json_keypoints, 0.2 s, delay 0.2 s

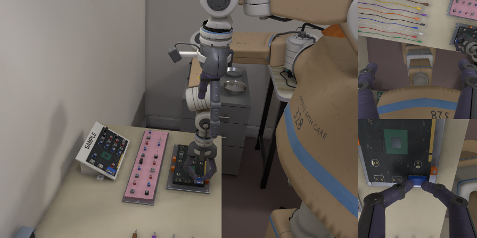R 285 -252 49, 0 0 -100, -98 21 0, 12, tips 0 -15 145, 0 14 144. L 346 9 470, 0 0 -100, 0 -100 0, 126, tips 0 75 146, 0 -74 147. Base. Camera 493 626 848, -12 -83 -54, -99 11 6
{"right": {"points": [284.7, -251.7, 169.1, 300.7, -255.0, 49.1, 269.3, -248.3, 49.1], "thumb": [0.0, -14.7, 144.6], "index": [0.0, 14.0, 143.7]}, "left": {"points": [346.3, 9.0, 590.1, 346.0, -63.7, 469.9, 346.0, 82.4, 470.2], "thumb": [0.0, 74.6, 146.0], "index": [0.0, -74.1, 146.5]}, "base": [0.0, 0.0, 0.000]}

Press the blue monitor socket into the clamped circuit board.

{"right": {"points": [286.5, -253.3, 172.0, 296.0, -255.1, 52.0, 276.5, -250.8, 52.1], "thumb": [0.0, -7.3, 142.1], "index": [0.0, 3.2, 141.0]}, "left": {"points": [348.5, 7.9, 589.8, 348.1, -64.8, 469.5, 348.1, 81.3, 470.0]}, "base": [0.1, 0.0, 0.000]}
